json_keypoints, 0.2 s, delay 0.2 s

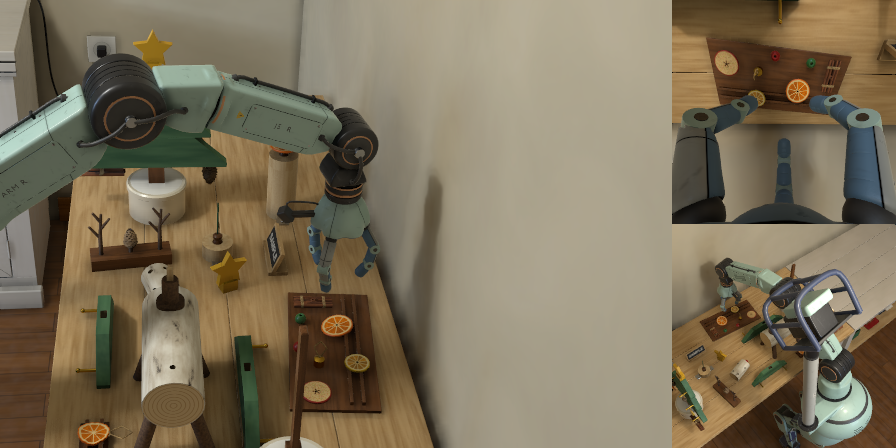R 599 108 168, 0 0 -100, 50 87 0, 67, tips 0 -42 147, 36 21 147, -36 21 147. Base. Camera 312 -1148 1147, 18 80 -57, 98 -16 8
{"arm": {"points": [598.6, 108.6, 288.1, 577.1, 70.8, 168.1, 620.2, 146.1, 168.0], "thumb": [0.0, -41.8, 146.6], "index": [35.6, 20.7, 146.7], "middle": [-35.6, 20.7, 146.7]}, "base": [0.0, 0.0, 0.000]}

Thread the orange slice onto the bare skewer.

{"arm": {"points": [626.5, 143.1, 254.0, 601.9, 108.2, 133.7, 653.4, 178.4, 134.3], "thumb": [0.0, -42.2, 146.8], "index": [35.8, 21.1, 146.9], "middle": [-35.8, 21.1, 146.9]}, "base": [-0.1, 0.0, 0.000]}
